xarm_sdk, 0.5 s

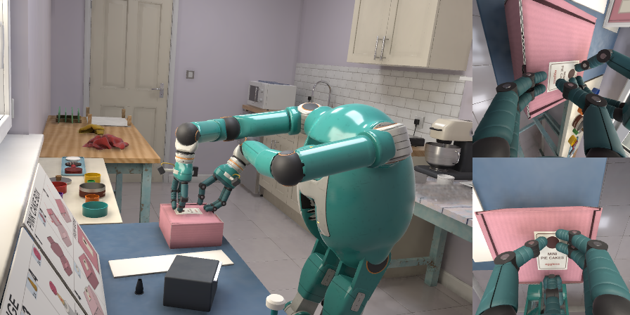R 564 -53 93, 5 1 -100, 2 -100 -1, 12, tips 0 -15 144, 12 15 146, -12 14 145. L 480 -52 100, 61 4 -79, 79 1 61, 14, tips 0 16 146, 12 -15 147, -12 -16 147. Base. Camera 894 1283 560, -35 -91 -21, -94 34 9
right.set_servo_cartesian([563.7, -53.0, 92.9, -179.7, -2.9, 1.0])
right.set_gripper_position(82)
right.move_thumb(0.0, -14.6, 143.7)
right.move_index(11.5, 14.9, 145.6)
right.move_middle(-11.5, 14.4, 144.7)
left.set_servo_cartesian([479.9, -52.3, 100.3, 142.5, -1.5, 91.7])
left.set_gripper_position(94)
left.move_thumb(0.0, 15.6, 145.6)
left.move_index(11.5, -14.7, 146.8)
left.move_middle(-11.5, -16.1, 146.8)
base.move(0.0, 0.0, 0.0)

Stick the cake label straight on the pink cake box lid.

right.set_servo_cartesian([564.5, -55.2, 82.9, -180.0, -2.9, 0.9])
right.set_gripper_position(104)
right.move_thumb(0.0, -15.7, 144.7)
right.move_index(11.5, 15.8, 146.1)
right.move_middle(-11.5, 17.0, 146.8)
left.set_servo_cartesian([479.6, -50.6, 92.2, 136.2, -0.1, 90.3])
left.set_gripper_position(92)
left.move_thumb(0.0, 15.3, 145.5)
left.move_index(11.5, -15.2, 146.7)
left.move_middle(-11.5, -15.1, 146.8)
base.move(0.1, -0.2, 0.0)
